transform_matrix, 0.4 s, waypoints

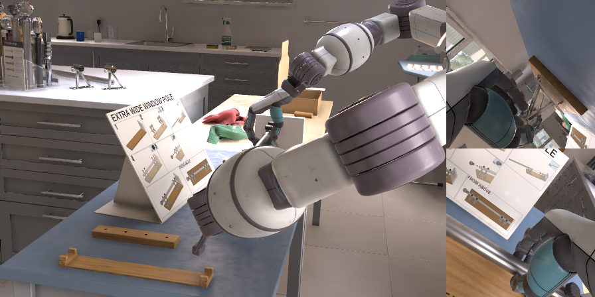R 684 -208 117, 1 0 -100, 98 20 1, 22, tips 20 36 153, 33 79 154, 9 78 153. L 588 236 101, 67 -75 -1, 73 65 21, 29, tips 27 -35 152, 33 -83 154, 9 -85 154. Base. Camera 93 1378 533, 40 -88 -26, -91 -42 3
right matrix: -0.204 0.979 0.005 0.684 0.979 0.204 0.003 -0.208 0.002 0.006 -1.000 0.117; gripper: 0.022; thumb: 0.020 0.036 0.153; index: 0.033 0.079 0.154; middle: 0.009 0.078 0.153
left matrix: 0.150 0.730 0.667 0.588 0.142 0.651 -0.745 0.236 -0.978 0.207 -0.006 0.101; gripper: 0.029; thumb: 0.027 -0.035 0.152; index: 0.033 -0.083 0.154; middle: 0.009 -0.085 0.154
base: 0.000 0.000 0.000

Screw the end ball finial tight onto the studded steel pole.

right matrix: -0.201 0.980 -0.002 0.684 0.980 0.201 -0.001 -0.212 -0.001 -0.002 -1.000 0.111; gripper: 0.007; thumb: 0.019 0.061 0.145; index: 0.033 0.071 0.152; middle: 0.008 0.066 0.149
left matrix: 0.728 0.404 0.554 0.589 0.264 0.581 -0.770 0.232 -0.633 0.707 0.316 0.103; gripper: 0.020; thumb: 0.023 -0.040 0.151; index: 0.033 -0.079 0.154; middle: 0.009 -0.082 0.153
